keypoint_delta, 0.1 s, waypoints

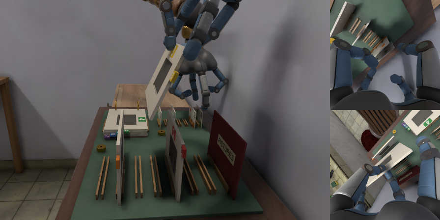R 25 34 462, -42 91 -6, 90 42 11, 0, tips 0 -9 178, 115 0 177, 0 9 178, -116 0 176. L 132 243 778, 19 98 2, -13 0 99, 94, tips 0 60 179, 35 0 132, 0 -53 174, -34 0 132. Base. Camera 1217, 2 34 94, 100 -5 0

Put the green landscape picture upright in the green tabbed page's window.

R500499500500501501500501501t500521486i500500500m500471478r500500500 L500499499500501505499501495t500500500i500500501m500498501r500500500 B500500500
